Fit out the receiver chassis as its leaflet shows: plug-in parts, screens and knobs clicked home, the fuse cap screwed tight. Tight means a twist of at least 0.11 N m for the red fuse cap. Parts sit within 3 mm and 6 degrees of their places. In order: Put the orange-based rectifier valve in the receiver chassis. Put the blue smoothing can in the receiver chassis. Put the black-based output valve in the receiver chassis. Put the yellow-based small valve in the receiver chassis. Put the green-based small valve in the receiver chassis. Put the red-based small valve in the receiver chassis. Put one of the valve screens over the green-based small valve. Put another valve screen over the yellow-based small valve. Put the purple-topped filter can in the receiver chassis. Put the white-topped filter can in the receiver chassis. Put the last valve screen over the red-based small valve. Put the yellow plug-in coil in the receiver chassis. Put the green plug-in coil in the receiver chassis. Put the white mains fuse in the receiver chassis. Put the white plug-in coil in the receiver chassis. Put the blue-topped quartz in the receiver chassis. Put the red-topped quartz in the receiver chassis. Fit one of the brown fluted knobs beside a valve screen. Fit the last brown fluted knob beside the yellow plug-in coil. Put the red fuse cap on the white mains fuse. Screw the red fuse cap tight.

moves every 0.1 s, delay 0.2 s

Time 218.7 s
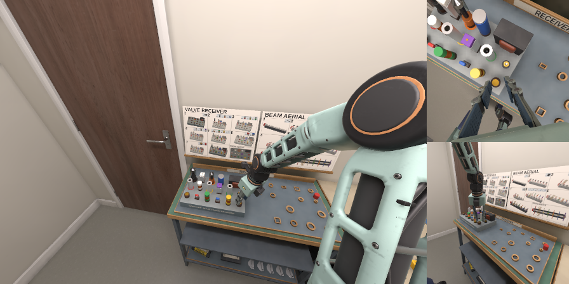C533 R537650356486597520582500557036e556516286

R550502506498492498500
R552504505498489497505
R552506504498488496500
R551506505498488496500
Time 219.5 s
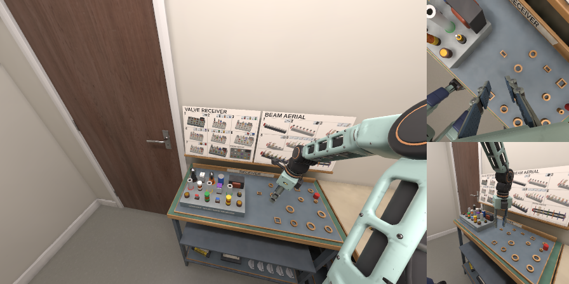C533 R580652361489599511561498579041e578526288

R552506505498488496500
R551506505498488496500
R551506505498488496500
R552506505499487496500
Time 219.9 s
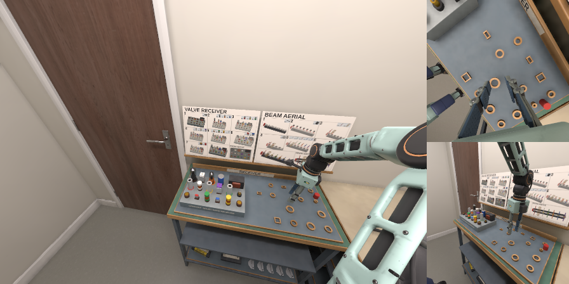C533 R603654363492600505546499589041e589535290

R550506505499488496500
R551506506498488496500
R551506509498489496500
R548506512499491497500
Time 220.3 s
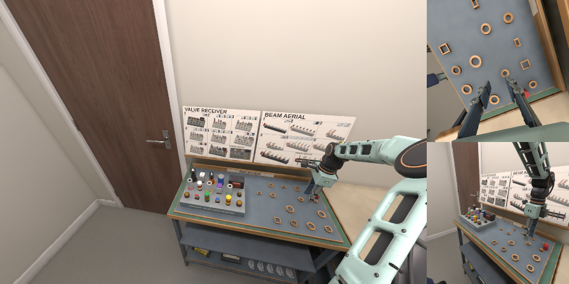C533 R625657365497600501528500596041e598546294

R537505517500494498500
R523505521
R511505519500499498500
R504506512
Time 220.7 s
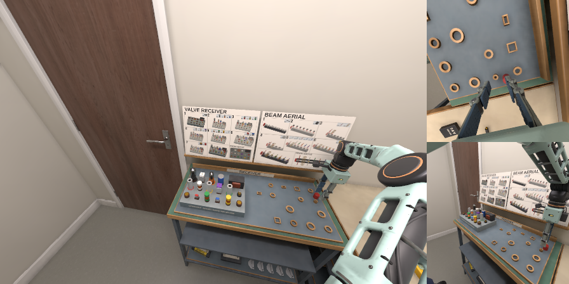C533 R641659371499600500519500598041e602557298

R501504506
hold
hold
hold
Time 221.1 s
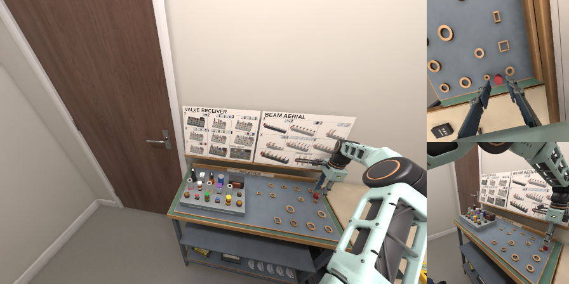C533 R643661375500600500518500598041e602563303

R499506500
R499513501500500500491
R499514501
R500511500
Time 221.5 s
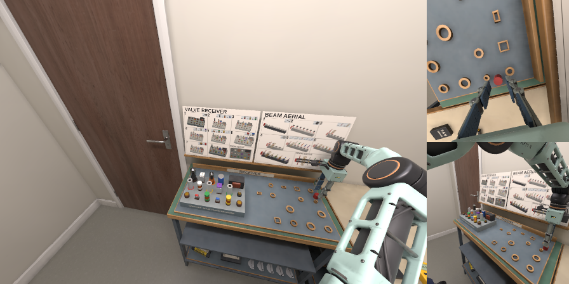C533 R643663376500600500518500598040e602564304

hold
hold
R500500500
R500500500500500500481
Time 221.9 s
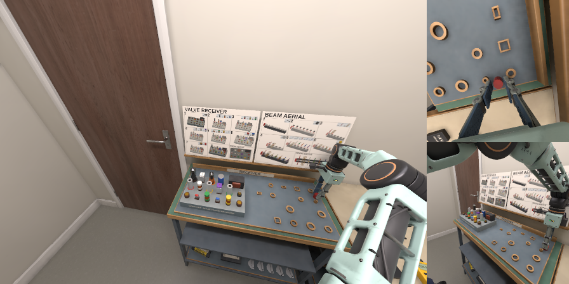C533 R643666376500600500518500598032e602566304

hold
hold
hold
hold
hold
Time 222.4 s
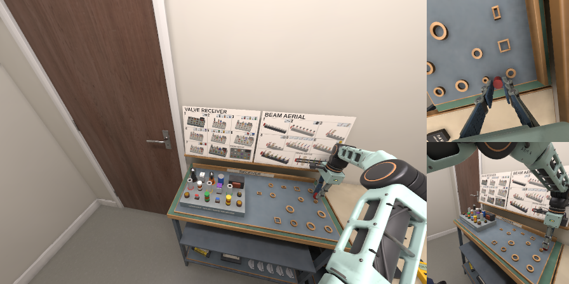C533 R643666376500600500518500598024e602566304

hold
hold
R499494500
R496486500
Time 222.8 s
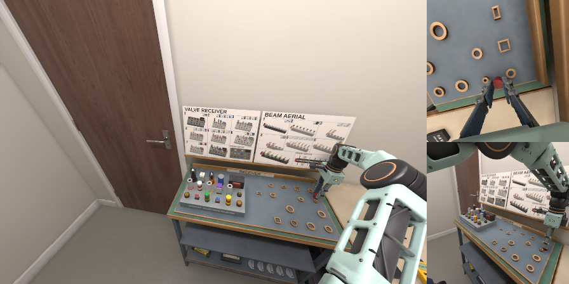C533 R643666376500600500518500598023e602566304

R487477500
R478473499500498500500
R469475499500491500500
R463479499500486501500
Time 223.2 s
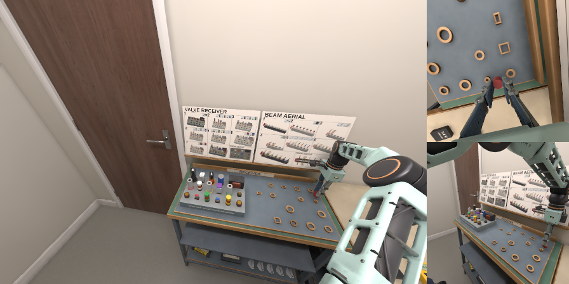C533 R640661375500600500518500598023e601561303

R464485498499483501500
R468490499499482501500
R469493499500481501500e496488493
R468494499500481501500
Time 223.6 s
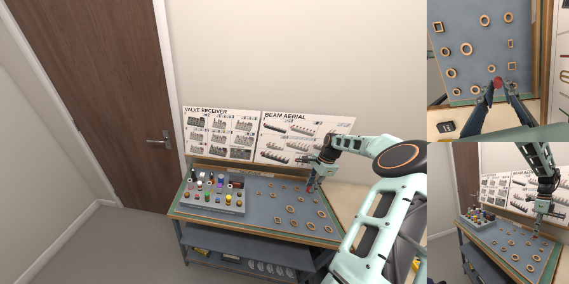C533 R624651375501600500496500600023e595547299

R469494498500481500500
R468495499500481500500
R468496499500481501500
R469496499500482501500
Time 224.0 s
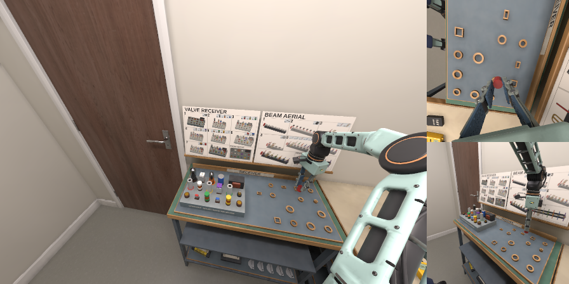C533 R610648374501600500468500595023e592542296

R468496498500481500500
R467496499500481500500
R468496499499482501500
R469496499499482501500
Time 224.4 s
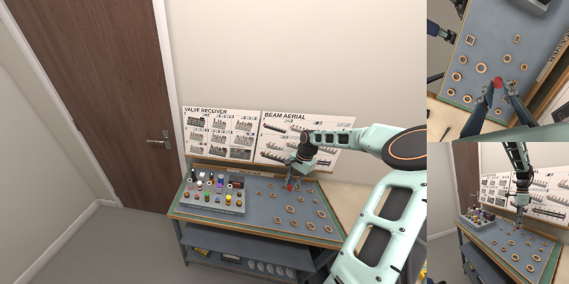C533 R596647374501600500442500582023e589538295

R468496499500481501500
R468495498500481500500
R468496498500481500500
R468496499500481501500
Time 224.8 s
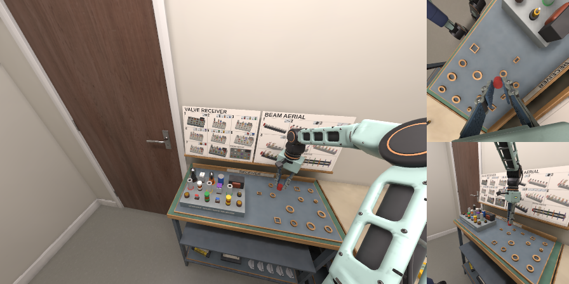C533 R582645373500600500422500562023e585535295

R468496499500481501500
R468496499500481500500
R468496499500482500500e496499503
R468496499500482501500
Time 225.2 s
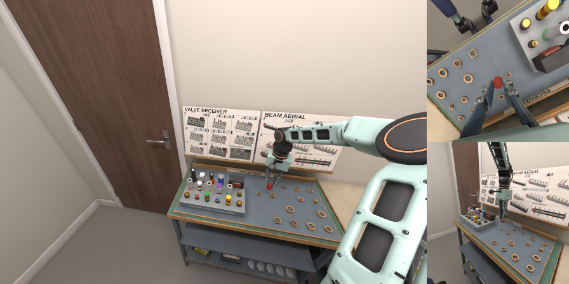C533 R568643372500600500407500537023e582534296

R468496498500481501500
R467496498500482500500
R462496499500483500500
R457497499500484500500
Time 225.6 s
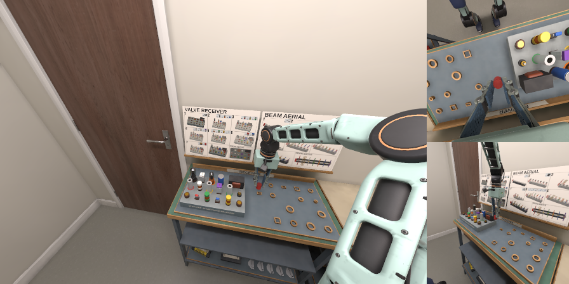C533 R554642372500600500401500510023e580533298

R461502498500490500500
R469507498500496501500
R483511499
R494512500
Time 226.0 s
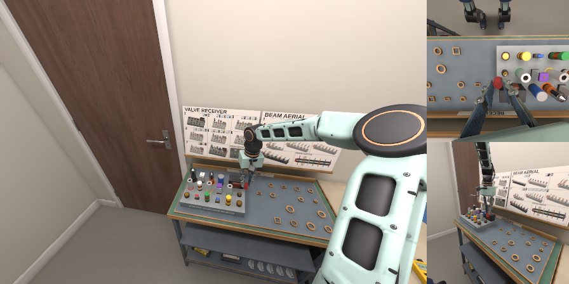C533 R537641371501600500400501491023e575534303

R500511500
R501509500
R501508500
R500506500
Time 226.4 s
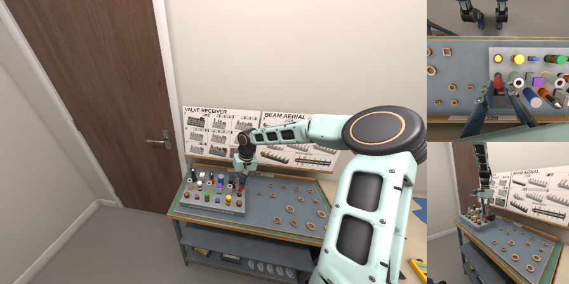C533 R534646371500600500400500491023e574536305

R500504500
R500501500500500499500
hold
hold
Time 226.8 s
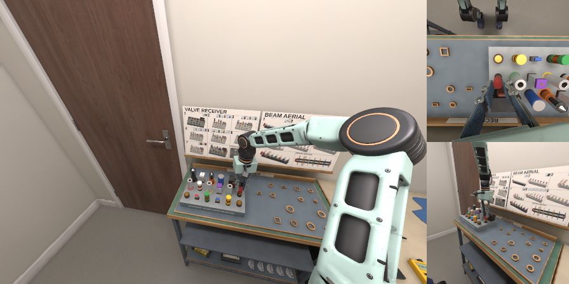C533 R535649371500600500400500491023e574536306

R500502500
R499504499
R499506499
R500505500
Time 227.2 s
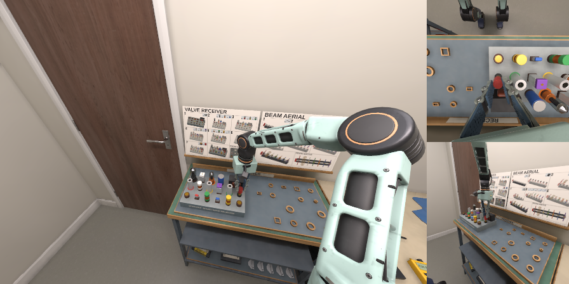C533 R534649371500600500400500491023e574537306

R500504500
R500502499
hold
R501500500
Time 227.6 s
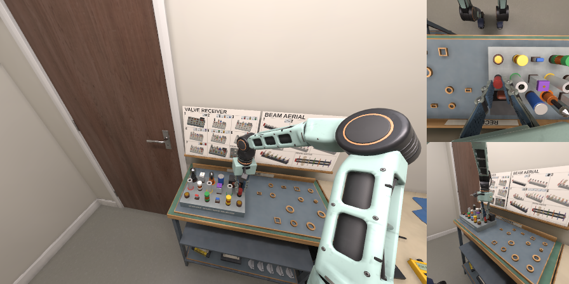C533 R534651371500600500400500491023e574537307

R501500501
R500501502
R499501501
hold
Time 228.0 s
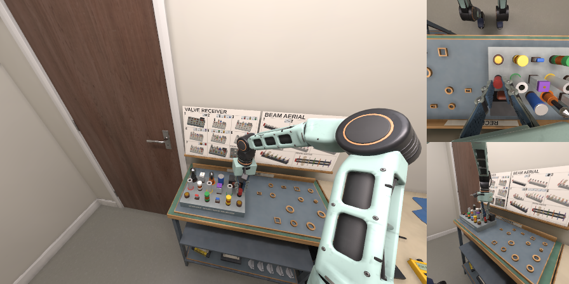C533 R534651371500600500400500491023e574538307

hold
R500500500
hold
hold
R500502500
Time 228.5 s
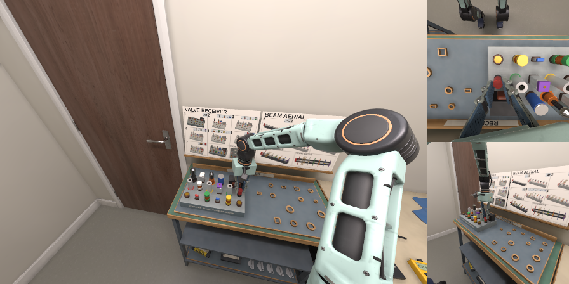C533 R534651371500600500400500491023e574537307

R500504500
hold
hold
R500502500500522500500
R500502500500545500500
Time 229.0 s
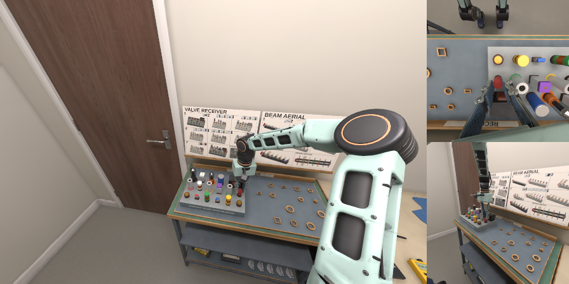C533 R534652371500600500400500491023e574538307

R500502500500554500500
R500502500500554500500
R501502500500555500500
R501502500500555500500
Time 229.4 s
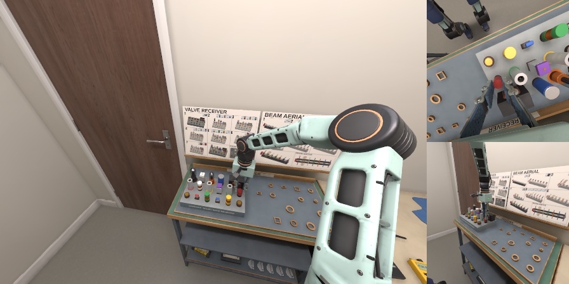C533 R534652371500600500413500550023e567533307

R501502500500554500500e485494499
R501502500500555500500
R501502500500555500500
R501502499500555499500
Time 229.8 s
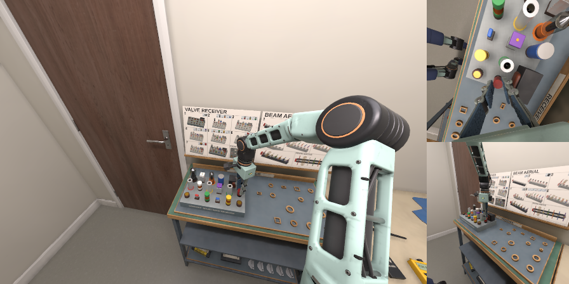C533 R534652371500600500476500597023e560530306

R501502499500553499500
R501502499499553500500
R501502499499554500500
R500502499499555499500
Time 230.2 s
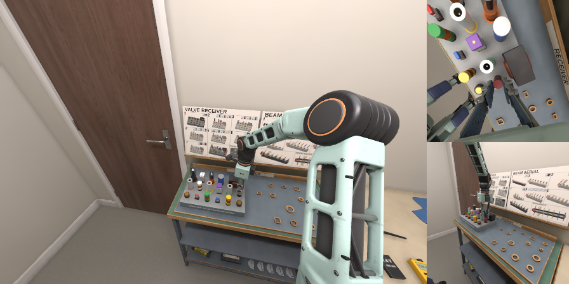C533 R534652371499600500553500585023e552527305

R500502498499554499500
R500502498499554500500
R500502498499554500500
R500502498499554500500
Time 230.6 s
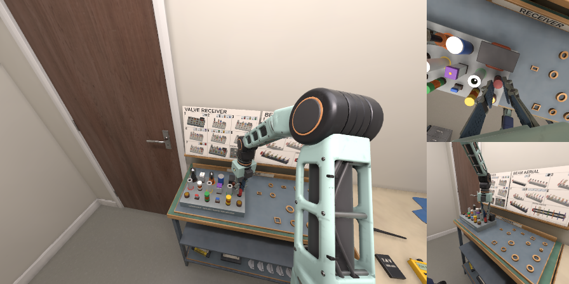C533 R534652371500600501598500520023e545526305

R500502498499555500500
R499502498499555500500
R499502498500553500500
R499502498500554500500
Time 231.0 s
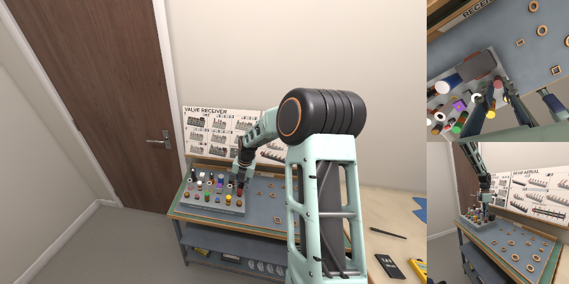C533 R535652371500600500582500443023e538525305

R499502499499555500500
R499502499499554500500e487501501
R498502499500554500500
R498502499500555500500
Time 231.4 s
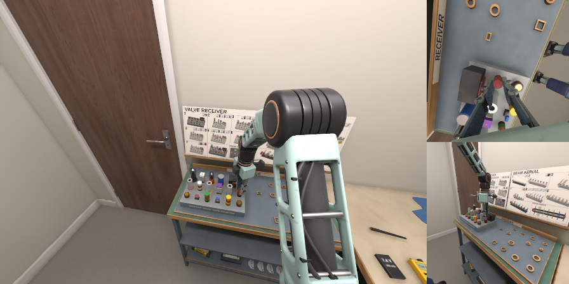C533 R535652371500600500516500401023e531526305

R498502499500554500500
R498502500500554500500
R498502500500554500500
R499501500500553500500
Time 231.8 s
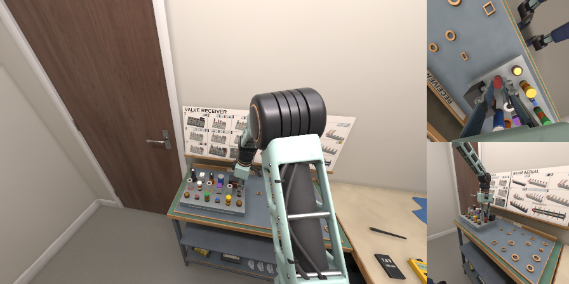C533 R535652371500600500439500421023e524526304

R499501500500554500500
R499501500500551500500
R499501500500533500500
hold
